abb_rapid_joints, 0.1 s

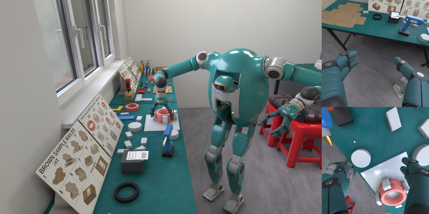R joints 52 60 -40 106 71 -98 119, 442 -275 154, 2 -2 -100, 34 -94 2, 120, tips 0 -69 145, 12 68 146, -12 68 147. L joints -20 73 28 126 94 -48 72, 389 365 269, 63 -45 -63, -58 -81 1, 83, tips 0 51 146, 12 -49 147, -12 -49 147. Torso joints 480. Base. Camera 1340 646 761, -64 -66 -39, -70 71 -4
T_ROB_R: MoveAbsJ [51.6,59.7,-40.0,106.2,71.1,-97.9,118.7], vmax, fine, tool0;
T_ROB_R: g_MoveTo 119.6;
T_ROB_R: Set_thumb [0.0,-69.1,145.2];
T_ROB_R: Set_index [11.5,67.7,146.3];
T_ROB_R: Set_middle [-11.5,67.5,146.6];
T_ROB_L: MoveAbsJ [-20.0,73.0,28.4,126.2,93.6,-48.3,71.8], vmax, fine, tool0;
T_ROB_L: g_MoveTo 82.8;
T_ROB_L: Set_thumb [0.0,50.6,145.9];
T_ROB_L: Set_index [11.5,-49.1,146.5];
T_ROB_L: Set_middle [-11.5,-49.4,146.7];
Set_torso [479.6];
Set_base [0.0,0.0,0.0];

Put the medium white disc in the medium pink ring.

T_ROB_R: MoveAbsJ [50.9,60.6,-39.5,104.8,71.2,-97.1,117.5], vmax, fine, tool0;
T_ROB_R: g_MoveTo 119.3;
T_ROB_R: Set_thumb [0.0,-68.6,145.1];
T_ROB_R: Set_index [11.5,68.0,146.0];
T_ROB_R: Set_middle [-11.5,67.2,147.2];
T_ROB_L: MoveAbsJ [-19.9,73.0,28.4,126.2,93.6,-48.3,71.9], vmax, fine, tool0;
T_ROB_L: Set_thumb [0.0,50.0,146.1];
T_ROB_L: Set_index [11.5,-49.7,147.3];
T_ROB_L: Set_middle [-11.5,-49.7,146.7];
Set_base [0.0,0.0,0.1];
